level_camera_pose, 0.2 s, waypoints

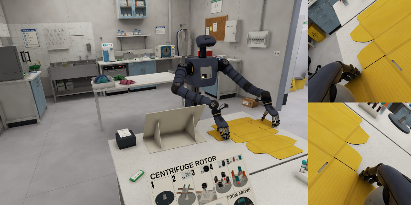R 465 705 1232, 3 99 10, 34 9 -94, 93, tips 14 -7 124, 21 101 125, 4 101 126, -13 102 122, -27 97 106. L 876 706 1380, -9 99 6, -34 -9 94, 93, tips 15 7 124, 21 -101 125, 4 -100 125, -12 -102 122, -28 -101 104. Base. Camera 726, -2 34 94, 100 5 0
R616676558503599510534509406093t500500500i500500500m500500500r500500500l500500500 L719677595491599506466491594093t500500500i500500500m500500500r500500500l500500500 B500500500

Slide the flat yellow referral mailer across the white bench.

R609676575503599512534510407092m500497500l499503498 L711677613490599508466489593092t500500501i500501501m500503500 B500500499
